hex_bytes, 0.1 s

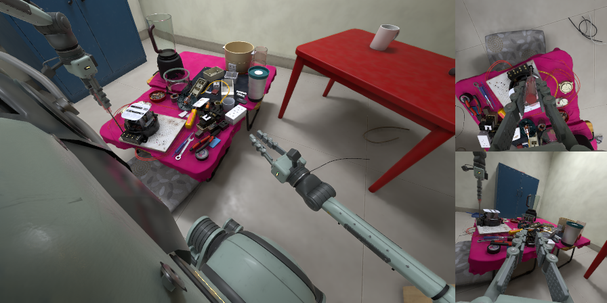R 98 429 399, -56 0 83, 83 0 56, 20. L -463 401 560, 1 100 0, -87 1 49, 20. Camera 605, 0 78 63, 100 0 0

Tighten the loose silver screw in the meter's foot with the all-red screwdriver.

800800800800800800D3D7FB8117F3800800800FFF
